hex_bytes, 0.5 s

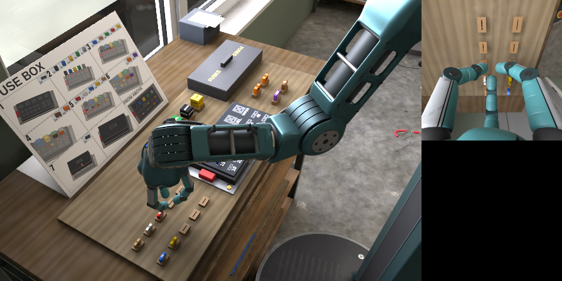R -98 675 492, 1 100 1, 50 1 -87, 15, tips 0 -16 153, 14 8 153, -13 8 152. Base. Camera 756, -1 71 70, 100 1 0

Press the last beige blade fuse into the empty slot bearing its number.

3B399B94F7FB7E37F2E4F800800800800800800800800800800800800
